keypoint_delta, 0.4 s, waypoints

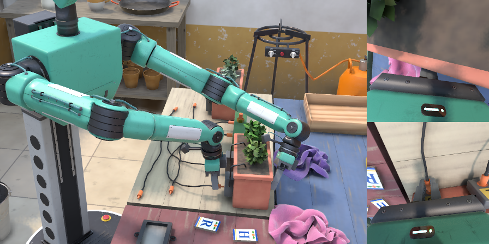R 118 1017 1352, 13 99 -1, 9 0 100, 13. L 315 1012 1336, -38 82 -43, 8 49 87, 0. Base. Camera 1066, 0 50 87, 100 -1 0

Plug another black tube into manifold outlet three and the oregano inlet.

R508500499503499512501499486 L493499500501503504500499496 B500500500
